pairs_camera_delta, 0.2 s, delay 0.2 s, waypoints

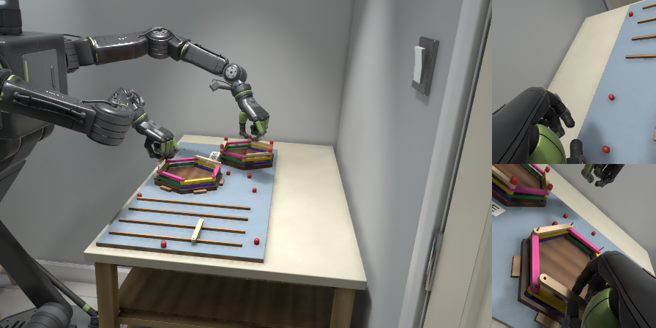R -259 -10 1429, 3 94 33, 99 1 -12, 1, tips 18 34 106, 18 57 108, 7 43 68, -10 41 60, -22 40 54. L 15 -73 1451, -6 94 32, -69 -27 67, 8, tips 17 -30 106, 18 -64 108, 6 -44 74, -10 -40 66, -22 -39 59. Base. Camera 557, 5 -94 -34

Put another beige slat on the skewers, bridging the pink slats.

R: position x=+0 y=+8 z=+2 rotation rx=+0.0 ry=+0.1 rz=+0.0 grip=-1 thumb thumb_x=+0 thumb_y=+1 thumb_z=-1 index index_x=+0 index_y=-2 index_z=-1 middle middle_x=+0 middle_y=+0 middle_z=+0 ring ring_x=+0 ring_y=+0 ring_z=+0 little little_x=+0 little_y=+0 little_z=+0 | L: position x=+0 y=+0 z=+0 grip=+1 thumb thumb_x=+0 thumb_y=+1 thumb_z=+0 index index_x=+0 index_y=+0 index_z=+0 middle middle_x=+1 middle_y=+0 middle_z=-1 little little_x=+0 little_y=+0 little_z=+0 | base forward=+0 left=+0 turn_left=+0.0
